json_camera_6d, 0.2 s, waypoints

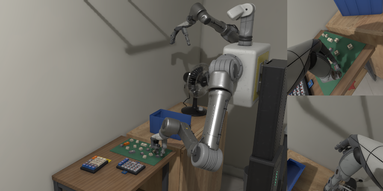R 234 -340 1981, -1 95 30, -80 -19 57, 104, tips 9 -10 133, 25 112 135, 7 113 135, -11 113 131. L 89 319 1708, -1 96 29, 55 25 -80, 11, tips 15 -31 134, 16 -70 136, 7 -47 80, -11 -43 71. Base. Camera 1647, 1 -95 -30
{"right": {"position": [0.234, -0.340, 1.981], "rotation": [-0.602, 0.233, -0.764, -0.798, -0.185, 0.573], "gripper": 0.104, "thumb": [0.009, -0.010, 0.133], "index": [0.025, 0.112, 0.135], "middle": [0.007, 0.113, 0.135], "ring": [-0.011, 0.113, 0.131]}, "left": {"position": [0.089, 0.319, 1.708], "rotation": [0.836, -0.157, 0.526, 0.549, 0.249, -0.798], "gripper": 0.011, "thumb": [0.015, -0.031, 0.134], "index": [0.016, -0.070, 0.136], "middle": [0.007, -0.047, 0.080], "ring": [-0.011, -0.043, 0.071]}, "base": [0.000, 0.000, 0.000]}

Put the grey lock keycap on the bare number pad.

{"right": {"position": [0.234, -0.340, 1.981], "rotation": [-0.602, 0.233, -0.763, -0.798, -0.185, 0.573], "gripper": 0.104, "thumb": [0.009, -0.010, 0.133], "index": [0.025, 0.112, 0.135], "middle": [0.007, 0.113, 0.135], "ring": [-0.011, 0.113, 0.131]}, "left": {"position": [0.084, 0.322, 1.711], "rotation": [0.836, -0.158, 0.526, 0.549, 0.250, -0.797], "gripper": 0.011, "thumb": [0.015, -0.031, 0.135], "index": [0.016, -0.070, 0.136], "middle": [0.007, -0.047, 0.080], "ring": [-0.011, -0.043, 0.070]}, "base": [0.000, 0.000, 0.000]}
